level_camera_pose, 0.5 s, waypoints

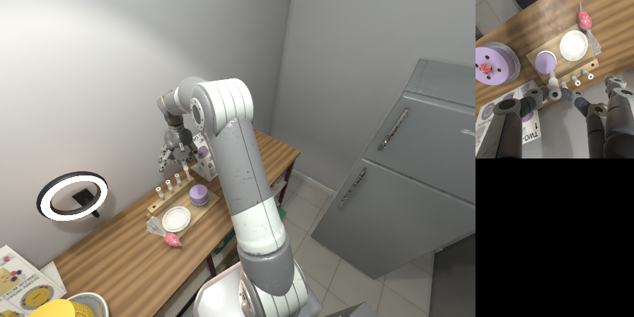R -253 617 617, -5 100 -2, -94 -5 -33, 18, tips 0 -22 175, 30 99 175, 0 20 177, -30 99 175. Base. Camera 962, 0 70 71, 100 0 0
R437654404495600498406495467018t500500500i500500500m500500500r500500500 B500500500

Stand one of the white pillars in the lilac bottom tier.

R481656422495600498406495467003t500510497m500484494
